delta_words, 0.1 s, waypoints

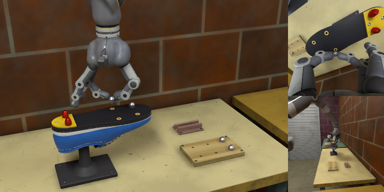R -94 427 945, 0 100 0, -99 0 15, 10, tips 0 -19 158, 30 94 176, 0 15 160, -30 95 177. Base. Camera 626, 0 41 91, 100 1 0

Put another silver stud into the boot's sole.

R right 1 down 2 close 10t500507496i500500500m500490495r500500500 B500500500
